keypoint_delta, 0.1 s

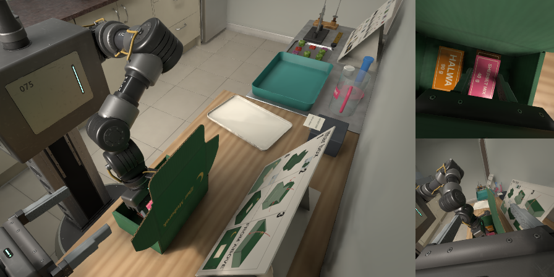R -217 410 235, 62 8 78, 79 -1 -62, 110. L -140 680 388, 31 93 -19, -52 0 -86, 51. Base. Camera 724, 0 71 71, 100 0 0

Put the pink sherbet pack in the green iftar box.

R500500500 L500501500493500488506500511 B500500500
